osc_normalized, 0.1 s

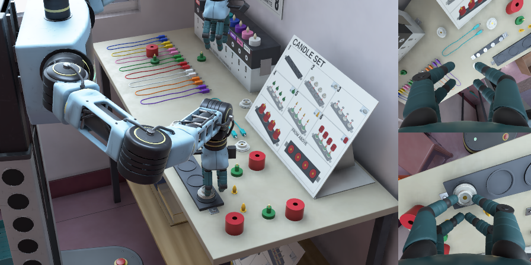R 408 -223 43, 0 0 -100, 5 100 0, 22, tips 19 -18 130, 19 20 131, -19 7 127, -19 -8 127. L 473 158 269, 0 0 -100, -40 -91 0, 34, tips 19 25 131, 19 -25 131, -19 -25 131, -19 25 131. Base. Camera 207 -1400 1015, 11 82 -56, 99 -14 0

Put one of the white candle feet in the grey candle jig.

[-0.002, 0.001, -0.012, 0.000, 0.000, 0.000, 0.87, 0.000, 0.000, 0.000, 0.000, 0.000, 0.000, 0.000, 0.000, 0.000, 0.000, 0.000, 0.000, 0.000, 0.000, 0.000, 0.000, 0.000, 0.000, 0.40, 0.000, 0.000, 0.000, 0.000, 0.000, 0.000, 0.000, 0.000, 0.000, 0.000, 0.000, 0.000, 0.000, 0.000, 0.000]
